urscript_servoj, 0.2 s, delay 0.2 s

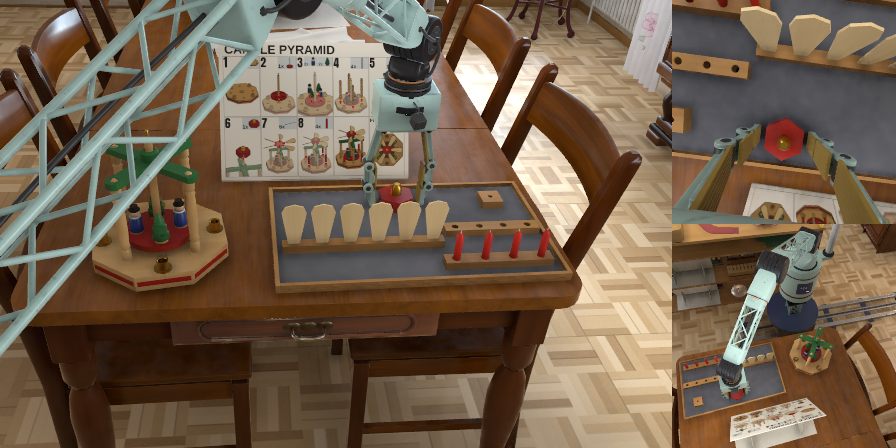R joints 38 61 61 0 59 -39, 823 -632 796, 0 0 -100, 0 100 0, 90. Torso joints 34. Base. Camera -358 -345 1544, 82 -11 -57, -11 -99 4
servoj([0.6718, 1.0602, 1.0573, -0.0045, 1.0243, -0.6737])
rq_move(124)
set_torso([0.034])
set_base([0.000, 0.000, 0.0000])

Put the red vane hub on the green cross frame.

servoj([0.6718, 1.0605, 1.0563, -0.0045, 1.0253, -0.6737])
rq_move(174)
